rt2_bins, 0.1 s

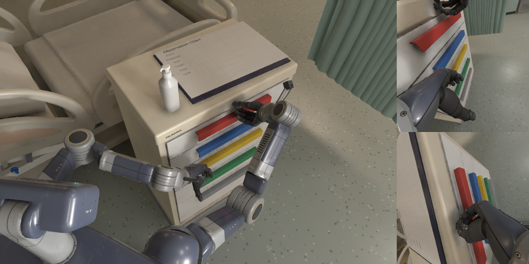R 674 -303 386, 39 90 -18, 40 -34 -85, 8, tips 12 36 124, 22 53 123, 4 64 125, -13 56 122, -28 58 109. L 414 -222 208, -7 -36 -93, -99 16 2, 84, tips 14 3 125, 21 -96 125, 4 -97 125, -12 -97 122, -28 -97 106. Camera -81 -311 1165, 61 13 -78, 19 -98 -2

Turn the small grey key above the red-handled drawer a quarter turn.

0 128 128 128 128 128 128 173 129 129 128 128 132 128 128 129 128 128 128 128 129 130 128 128 128 128 128 128 128 31 128 128 128 128 128 128 128 128 128 128 128 128 128 128 128
